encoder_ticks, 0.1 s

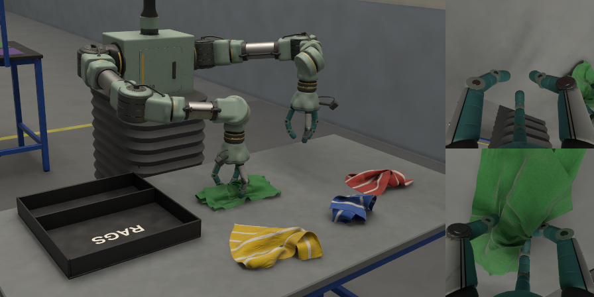R joints 83 11 -92 81 -128 103 42, 528 -1 15, 0 1 -100, -100 6 0, 42, tips 0 -46 146, 14 17 141, -8 17 140. L joints 101 47 -98 95 -117 108 -17, 523 281 130, 0 0 -100, 87 -50 0, 38, tips 0 27 147, 23 -13 147, -23 -13 147. Torso joints 346. Base. Camera 1646 -884 655, -75 57 -34, 59 81 4
2996,2169,1001,2966,589,3218,2524,42,0,-46,146,14,17,141,-8,17,140,3198,2583,931,3129,711,3280,1854,38,0,27,147,23,-13,147,-23,-13,147,346,0,0,2048

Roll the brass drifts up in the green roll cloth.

2995,2169,1000,2966,590,3219,2522,27,0,-11,136,2,1,133,2,-1,132,3198,2583,931,3128,712,3280,1854,38,0,27,147,23,-14,147,-23,-13,147,346,0,0,2048
